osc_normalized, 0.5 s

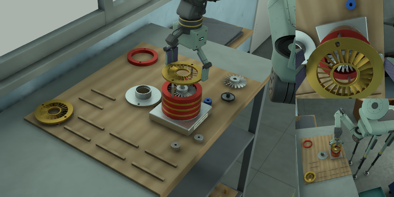R 512 57 170, 0 0 -100, -98 19 0, 118. Base. Camera 23 911 780, 48 -65 -59, -81 -59 -1

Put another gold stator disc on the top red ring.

[-0.002, -0.002, -0.074, 0.000, 0.000, 0.000, -0.75, 0.000, 0.000, 0.000]
